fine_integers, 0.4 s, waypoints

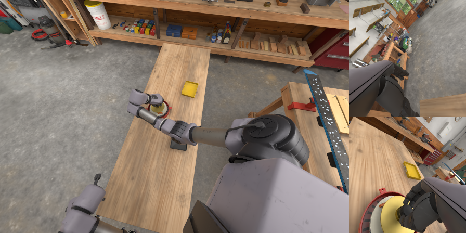R 543 -340 98, 0 0 -100, -38 -93 0, 24, tips 13 27 124, 22 65 125, 5 66 125, -12 43 55, -28 41 51. L 452 295 160, -9 21 -97, -69 -72 -9, 96, tips 15 12 123, 26 -105 124, 5 -106 125, -16 -106 122, -40 -102 103. Base. Camera 194 -50 831, 23 -34 -91, -83 -55 0
54307,-34042,9806,30820,-6041,27,2386,1335,2679,12443,2211,6539,12496,500,6590,12497,-1179,4290,5530,-2784,4062,5095,45209,29456,15961,-27589,10980,2496,9600,1503,1199,12308,2592,-10544,12443,500,-10621,12530,-1612,-10633,12168,-3972,-10203,10318,0,0,0

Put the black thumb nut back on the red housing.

54104,-33946,9683,30895,5864,-12,3392,1428,2009,12454,2319,7227,12507,500,7216,12497,-1179,4190,5830,-2784,3962,5395,45107,29509,15903,-27595,10981,2520,9600,1500,1194,12310,2592,-10540,12445,500,-10616,12531,-1612,-10632,12168,-3972,-10201,10319,-1,5,1
